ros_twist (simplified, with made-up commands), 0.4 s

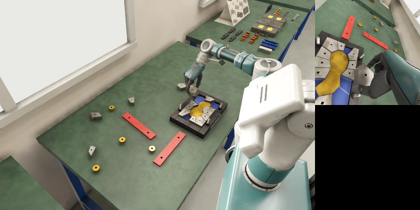R 332 -597 961, -5 2 -100, 52 86 -1, 31, tips 15 16 124, 15 78 125, 6 45 63, -10 42 56, -22 41 51. Base. Camera 177 309 1696, 26 -67 -69, -92 -38 2

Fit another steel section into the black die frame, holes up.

twist: {linear: {x: -0.087, y: -0.097, z: -0.014}, angular: {x: 0.00, y: 0.01, z: 0.11}}
gripper: {position: 0.015}
thumb: {thumb_x: 0.000, thumb_y: 0.000, thumb_z: 0.000}
index: {index_x: 0.000, index_y: 0.000, index_z: 0.000}
middle: {middle_x: 0.000, middle_y: 0.000, middle_z: 0.000}
ring: {ring_x: 0.000, ring_y: 0.000, ring_z: 0.000}
little: {little_x: 0.000, little_y: 0.000, little_z: 0.000}
cmd_vel: {linear: {x: 0.000, y: 0.000}, angular: {z: 0.000}}
